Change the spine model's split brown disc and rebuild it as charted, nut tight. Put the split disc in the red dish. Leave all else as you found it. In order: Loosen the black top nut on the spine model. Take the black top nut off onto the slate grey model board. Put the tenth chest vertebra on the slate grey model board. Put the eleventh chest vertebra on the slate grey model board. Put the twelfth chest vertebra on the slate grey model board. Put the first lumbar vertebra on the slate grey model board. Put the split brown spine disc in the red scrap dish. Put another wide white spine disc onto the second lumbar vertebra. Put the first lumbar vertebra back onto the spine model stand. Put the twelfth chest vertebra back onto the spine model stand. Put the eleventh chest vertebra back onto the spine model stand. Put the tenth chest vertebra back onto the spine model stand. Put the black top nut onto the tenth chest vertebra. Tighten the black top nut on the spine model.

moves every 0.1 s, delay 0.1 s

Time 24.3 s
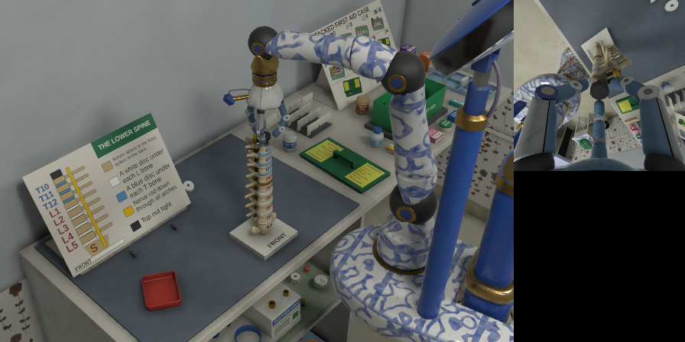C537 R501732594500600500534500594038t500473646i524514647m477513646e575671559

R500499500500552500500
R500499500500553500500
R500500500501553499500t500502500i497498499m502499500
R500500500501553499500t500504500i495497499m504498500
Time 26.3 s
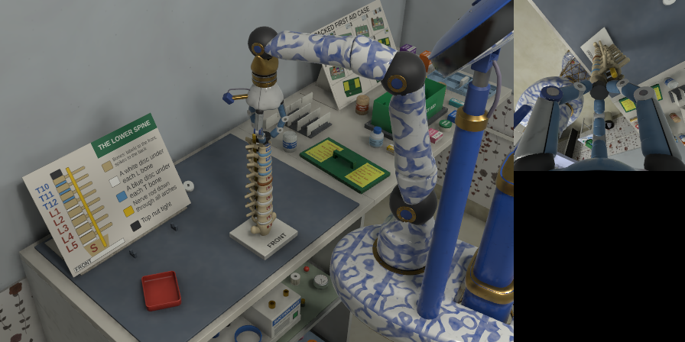C537 R501732594500600500522500598026t500479646i518511646m482510646e575671559

R500500500499443500500
R500499500499443500500
R500499500500443501500m507498497
R500500500500442501500
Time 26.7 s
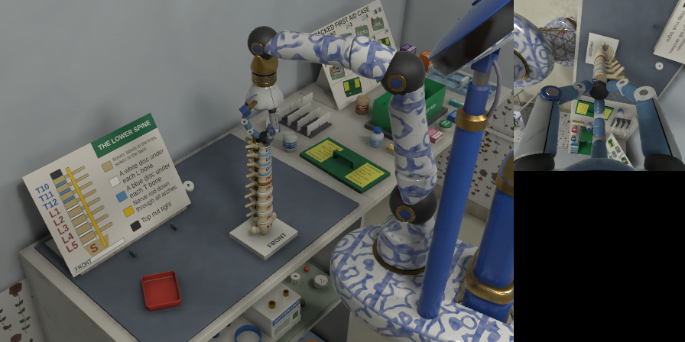C537 R501732594500600500443500582026t500479646i518510646m482510646e575671560

R501500500499442500500
R500499500499443500500
R500499500500443500500
R500499499500443500500
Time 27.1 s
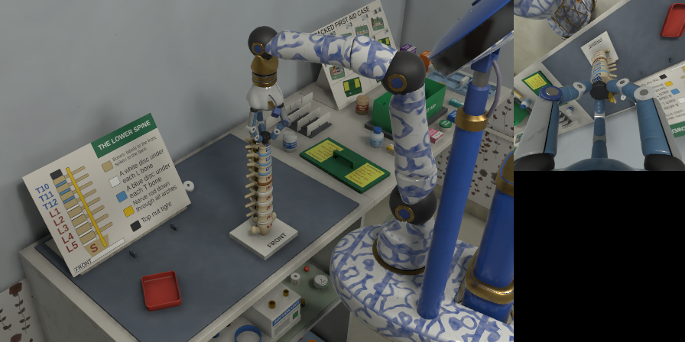C537 R501732594500600500401500512026t500479646i518510646m483511646e575671560

R500500500500443500500
R501500500499443500500
R501499500499443500500
R500499500500443500500
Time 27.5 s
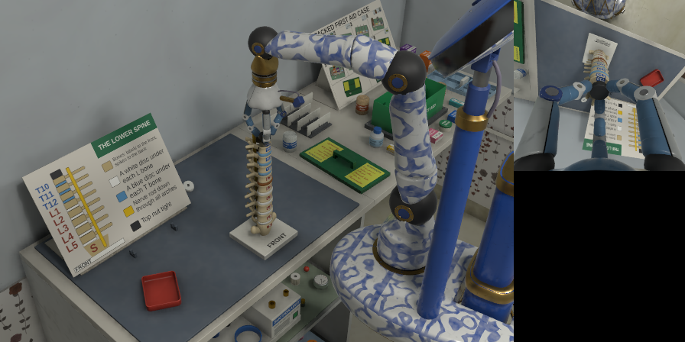C537 R501732594500600500425500434026t500479646i518510646m482511646e575671560

R500500500500443500500
R501500500500443500500
R500499500499443500500
R501499500499447501500t500503499i496497498m505498498
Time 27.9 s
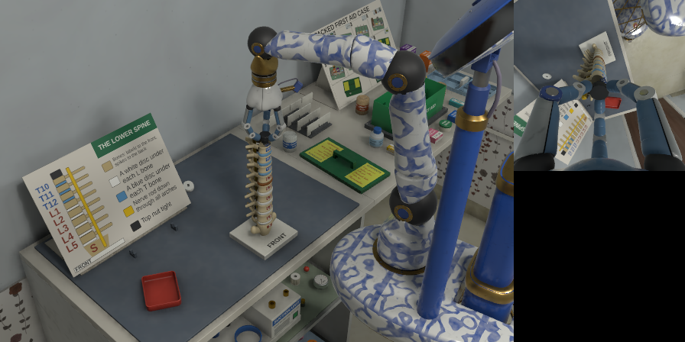C537 R501732594500600500498500400026t500479646i518510646m483511646e575671560

R500500500500466501500t500501500i498499500m502499500
R500499500500487500500t500499500i501500500m499500500
Rt500499500i501500500m499501500
Rt500498500i502501500m499501500
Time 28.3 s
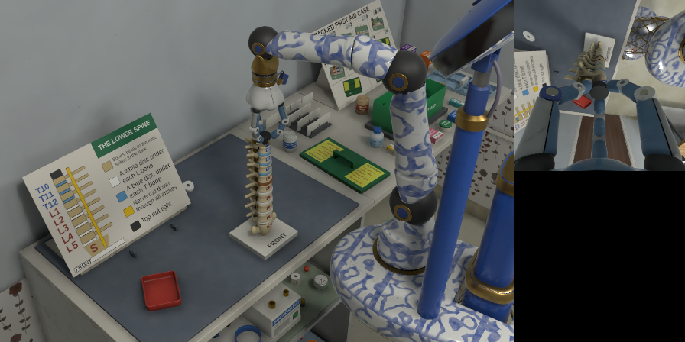C537 R501732594500600500547500412028t500478646i519511646m482511646e575671561

R501500500t500497500i502501500m498502500
Ri502501500
Ri502501500m497502500
Rt500499500i502501500
Rt500499500m498501500
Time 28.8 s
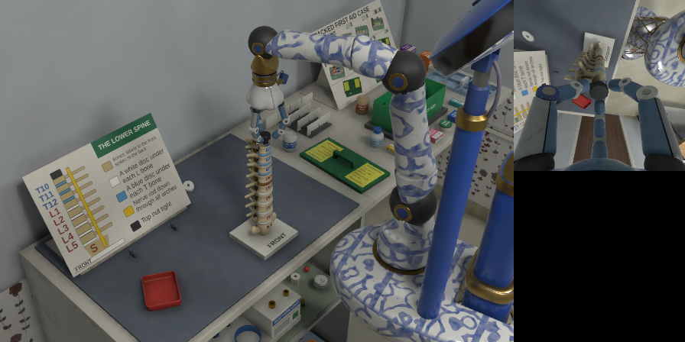C537 R501732594500600500547500412035t500475646i522513646m479513646e575671561

hold
Rm499500500
Rt500499500
hold
Ri501500500
R500500500500501500500
R500499500500507500500
R499499501501517500500
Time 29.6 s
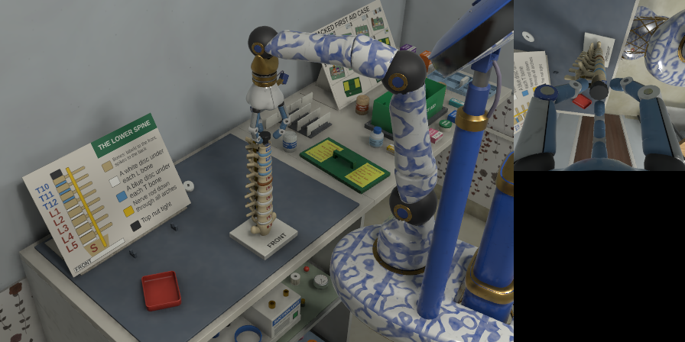C537 R501732594500600500546500411038t500473646i523513646m477514646e575671561

R499499501501533500500
R500500500500547500500
R500500499500554500500
R500500500500556500500
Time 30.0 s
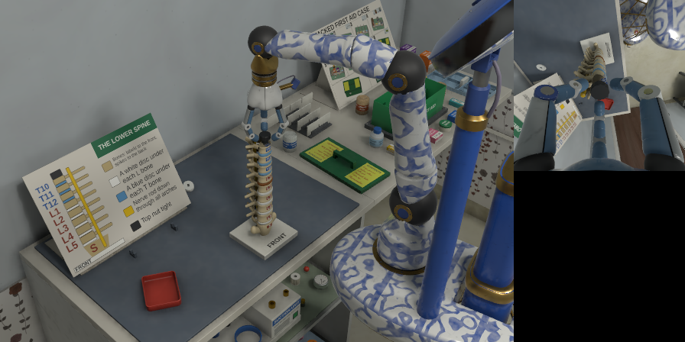C537 R501732594500600500494500400038t500473646i524513646m477514646e575671560

R500500500500556500500
R500500500500555499500
R500499500501555499500
R500499501501555500500
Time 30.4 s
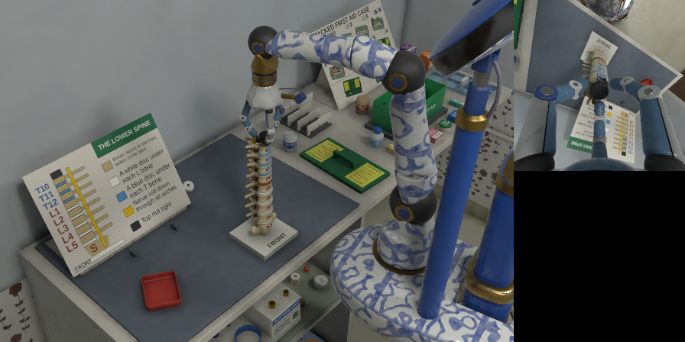C537 R501732594500600500423500436038t500473646i524513646m477514646e575671560

R500500500500555500500
R500500500500556500500
R500500500500556500500
R500500500500556500500
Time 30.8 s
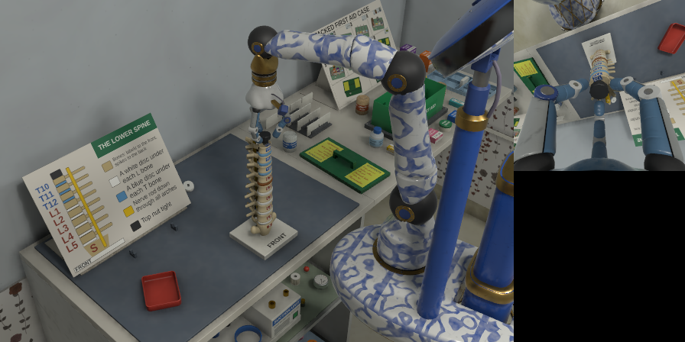C537 R501732594500600500401500512038t500473646i524513646m477514646e575671560

R501500500500556500500
R500500500501555499500
R500499500501555499500
R500499500500555500500
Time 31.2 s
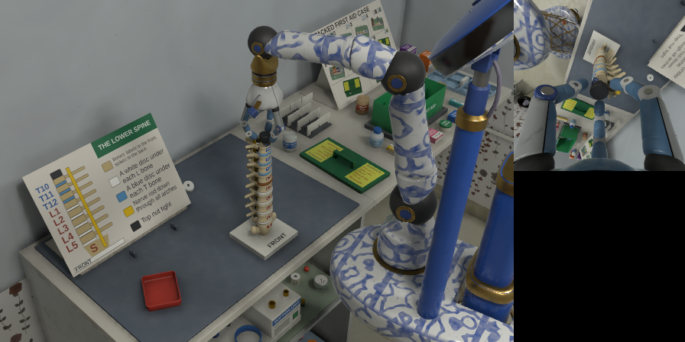C537 R501732594500600500440500580038t500473646i524513646m477514646e575671560

R500500500500556500500
R500500500501556500500
R500500500501556500500
R501500500501555500500
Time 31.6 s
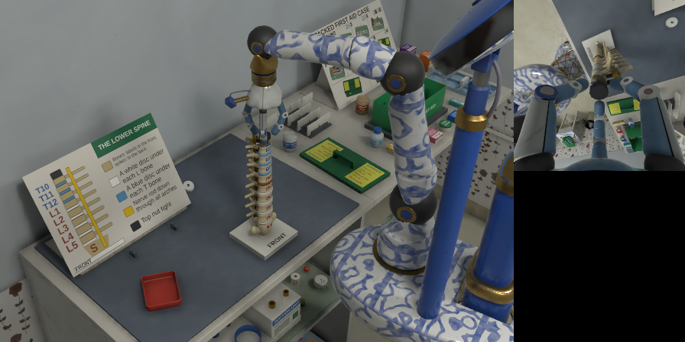C537 R501731594500600500508500600038t500473646i524513646m477514646e574671559

R500500500500555500500
R500500500500555500500
R500500500501556500500
R500499500501556500500t500502500i498499500m502499500
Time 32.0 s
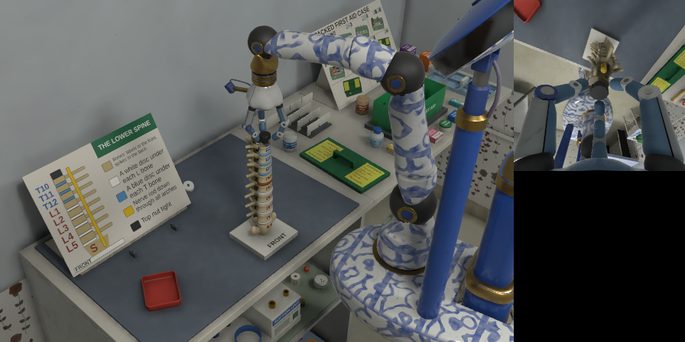C537 R501732594500600500583500555038t500473646i524513646m477514646e574671559

R500499500501556500500t500504500i496498500m504498500
R500500500500552500500i496498500
R500500500500533500500t500504500i496498500m504497500
Rt500504500i496498500m504497500
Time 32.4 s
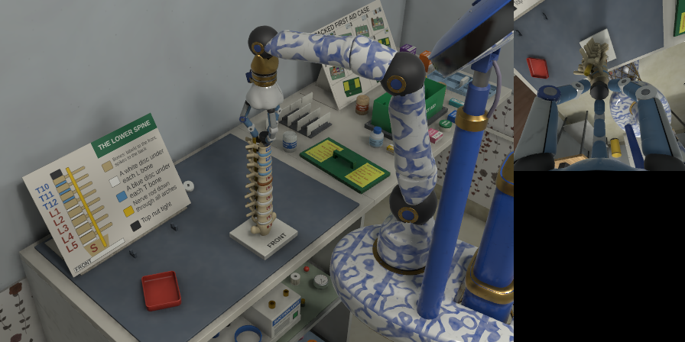C537 R501732594500600500599500489031t500476646i521512646m480512647e574671559

Rt500504500i496498500m504497500
Rt500499500i499500499m501499499
R500500500500496500500t500502499i495497498m505497498
R500500500500477500500t500506497i491495495m509494495
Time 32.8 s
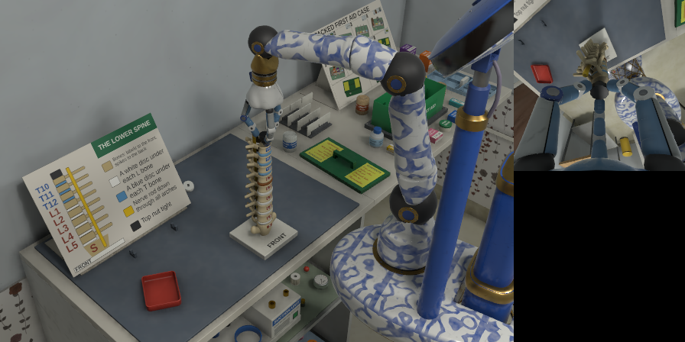C537 R501731594500600500598500479028t500478647i519511647m481511647e574671559

R500500500500456500500
R500500500500445500500i492495496m509496496
R500499500499443500500i493495497
R500499500499443500500m509498496
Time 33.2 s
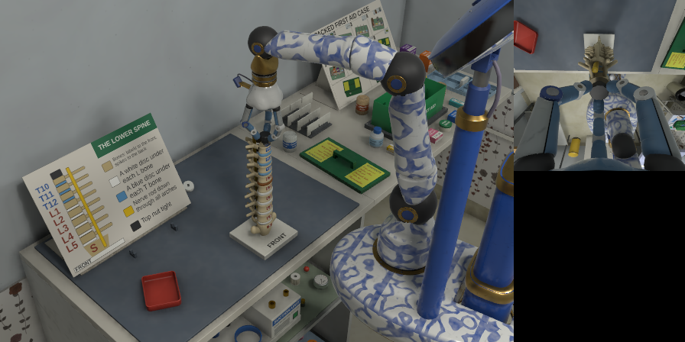C537 R501732594500600500595500530025t500479646i518511646m481509646e574671559

R500500500499443500500t500504499m509498497
R500500500500443501500i494495497
R500499500499442501500m508497497
R500499500499443500500
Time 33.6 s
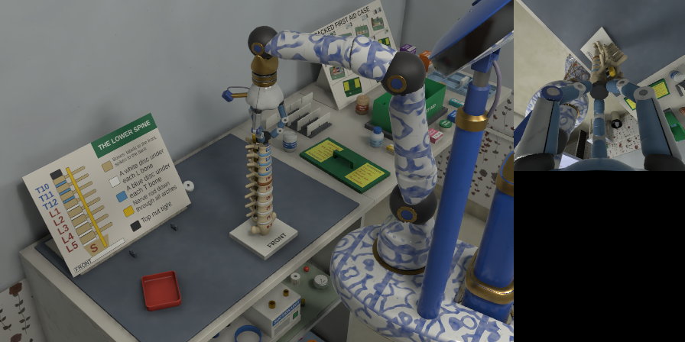C537 R501732594500600500532500595026t500479646i518510646m482510646e575671559

R500500500500443500500
R500500500500443500500
R500500500499442500500
R500500500499443500500
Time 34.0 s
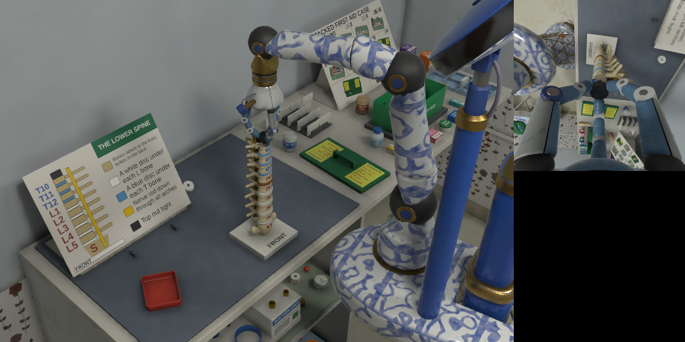C537 R501732594500600500451500587026t500479646i518510646m482510646e575671559

R500500500500443500500
R500500500500443500500m508498497
R500500500499443500500
R500500500499443500500
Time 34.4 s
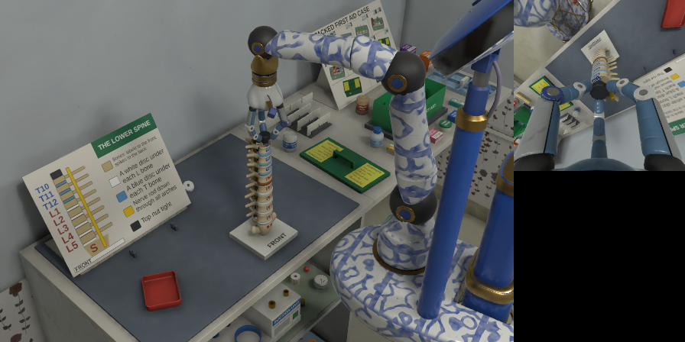C537 R501731594500600500403500522026t500479646i518510646m482510646e575671560

R500500500500443500500
R500500500500443500500
R500500500499442500500
R500500501499442500500
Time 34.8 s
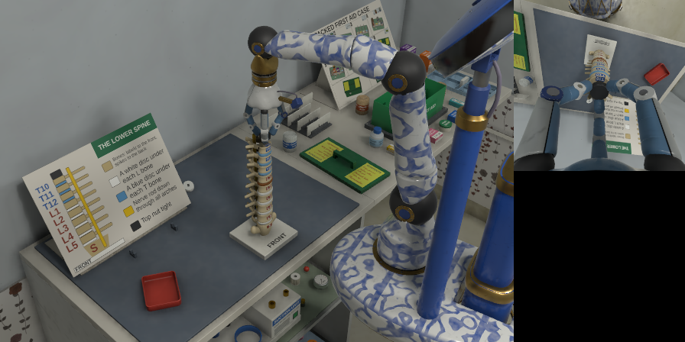C537 R501731594500600500418500443026t500479646i518510646m482510646e575671560

R500500500499443500500
R500500500500443501500
R500500500500447501500t500503499i495497498m506499498
R500500500500466500500t500501499i498499499m502500499
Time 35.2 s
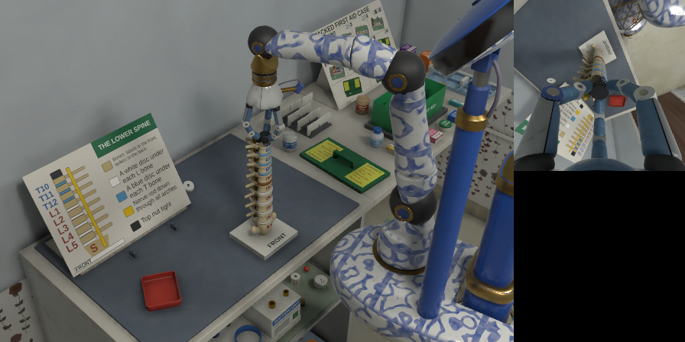C537 R501731594500600500487500401026t500479646i518510646m482510646e575671560

Rt500499500i501500500m499500500
R500500500500498500500t500499500i501500500m499501500
Rt500498500i502501500m498501500
Rt500497500i502501500
Rt500496500i503502500m497502500
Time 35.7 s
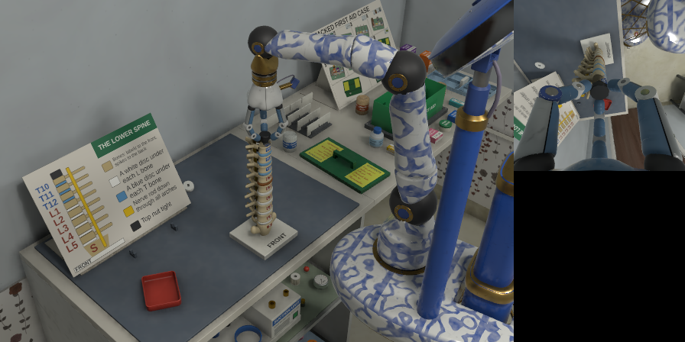C537 R501732594500600500507500400030t500477646i520511646m480511646e575671560

Rm497502500
hold
Rt500499500
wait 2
R500500500500521500500
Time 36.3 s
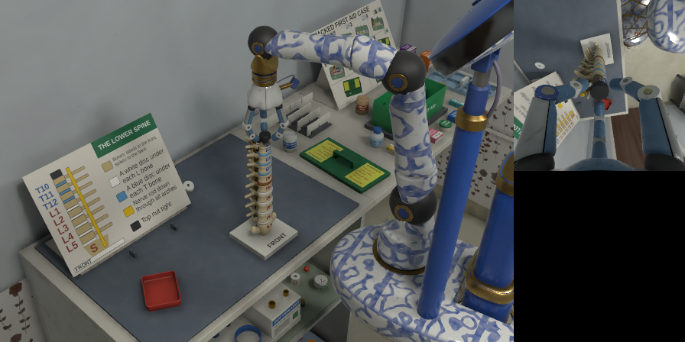C537 R501732594500600500507500400037t500473646i523513647m477513647e575671560

R500500500500542500500
R500499500500551500500
R500499501500551500500
R500500501500552499500
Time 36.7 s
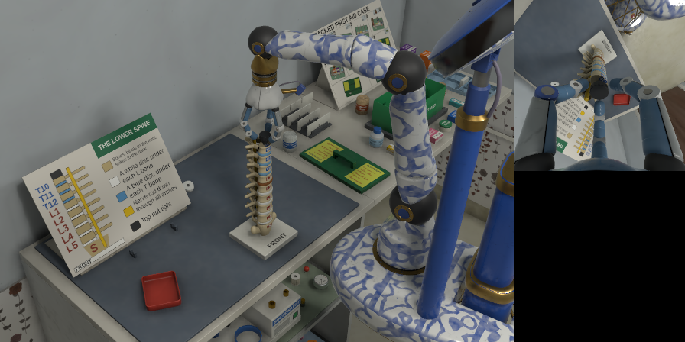C537 R501731594500600500460500408037t500473646i523513647m477513647e575671560

R500500500500552499500
R500500500501552500500
R501500500501552500500
R500500500500552500500
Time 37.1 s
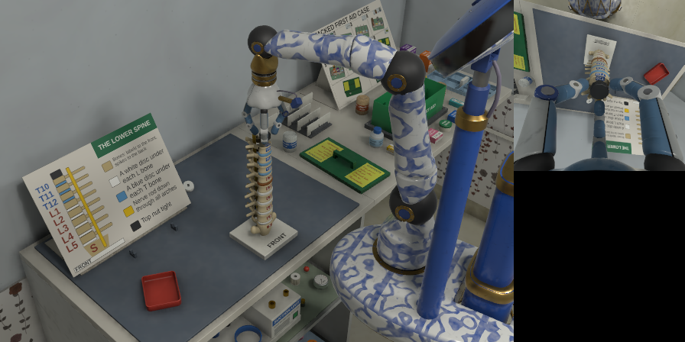C537 R501731594500600500412500452037t500473646i523513647m477513647e575671560

R500500500500552500500
R500500500500552500500
R500499500500551500500
R500499500500552500500
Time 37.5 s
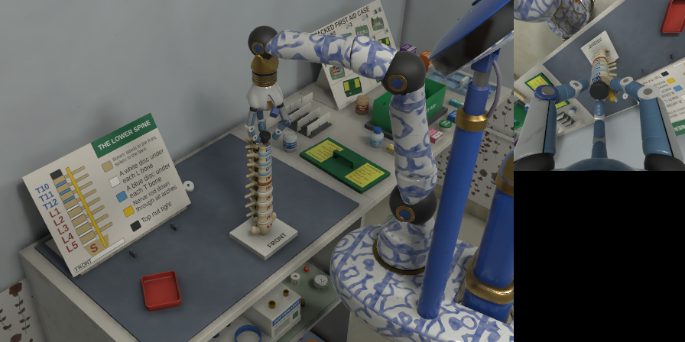C537 R501732594500600500406500535037t500473646i523513647m477513647e575671560

R500500500500552499500
R500500500501552499500
R500500500501551500500
R500500500501551500500
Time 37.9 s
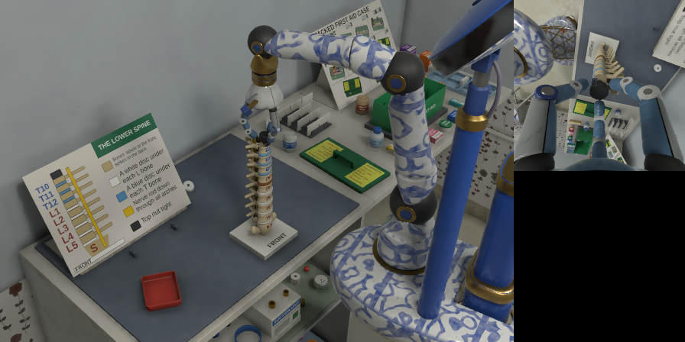C537 R501731594500600500456500590037t500473646i523513647m477513647e574671560

R500500500500552500500
R500500500500552500500
R501500500501552500500t500502500i498499500m502499500
R501499500501552500500t500504500i496498500m504498500
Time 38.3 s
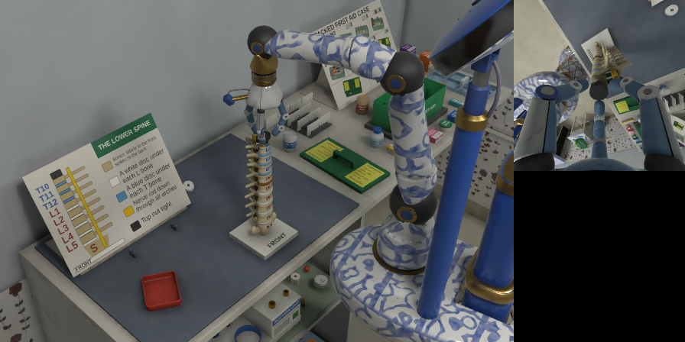C537 R501732594500600500530500595037t500473646i523513647m477513647e574671559

R500499500500549500500t500504500i496498500
R499500500500531500500t500504500i496498500m504497500
Rt500504500i496498500m504497500
R500500500t500504500i496498500m500499500
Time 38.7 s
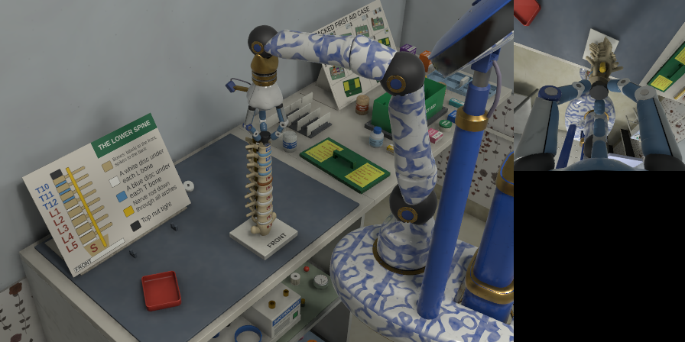C537 R501731594500600500581500559029t500478646i519511647m481512647e574671559

R500500500500500500500t500501500i498499499m502498499
Rt500504498i494497497m507496497
Rt500506497i492495496m509494496
R500500500500496500500t500505497i493496496m508495496
R500500500500478500500t500504498i494497497m507495497
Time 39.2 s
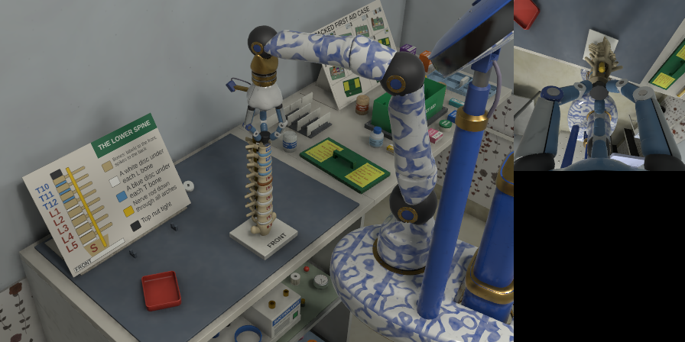C537 R501731594500600500582500557026t500479646i518510647m482511647e574671559

R500499500500459500500m506496498
R500499500500449501500i495497498m507497497
R500500500499447501500i495496498
R500499500499446500500m508496496
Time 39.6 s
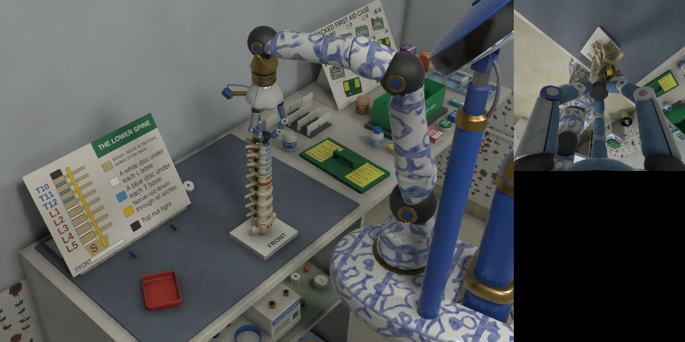C537 R501732594500600500553500585026t500479646i517510646m481510647e575671559

R500499500500447500500t500505498i494496497m508496497
R500500500500447500500
R501500500499447500500
R500499500499446500500
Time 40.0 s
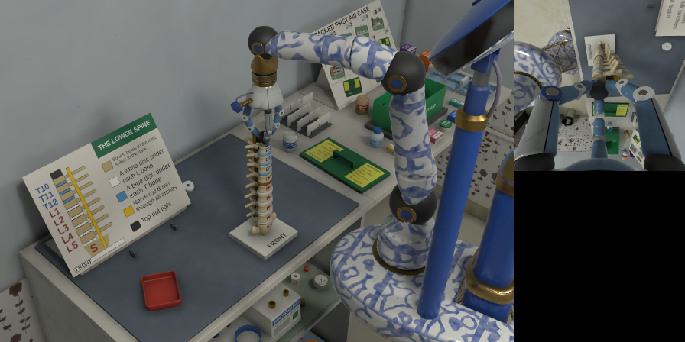C537 R501732594500600500469500595026t500479646i517510646m482510646e575671559

R500499500499446500500
R500500500500447500500
R500500500500447500500
R501499501499447500500
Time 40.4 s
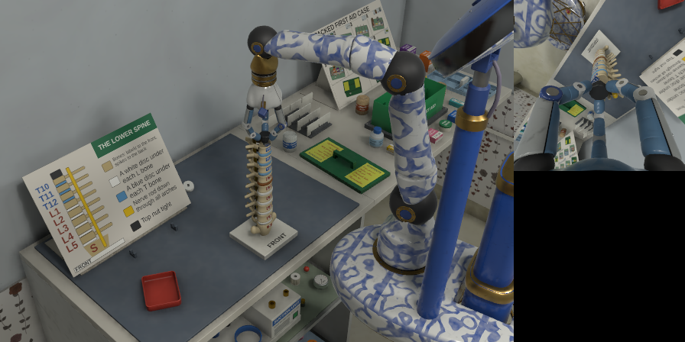C537 R501732594500600500411500545026t500479646i517510646m482510646e575671560

R500500501499446500500
R500500500499447500500
R500500500500446500500
R500500501500446500500
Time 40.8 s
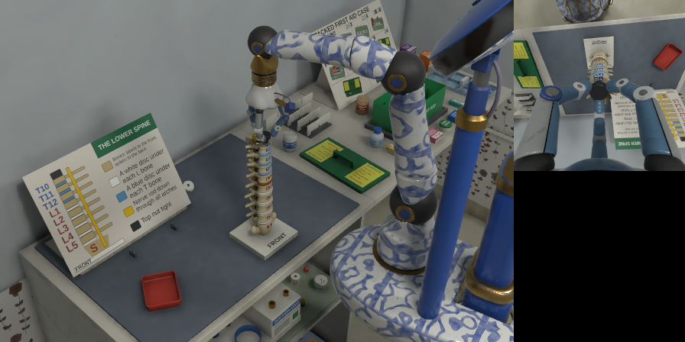C537 R501732594500600500402500479026t500479646i518510646m482510646e575671560

R500499501499446501500m506497497
R500500501499447500500
R500500500500447500500
R500500500500447500500
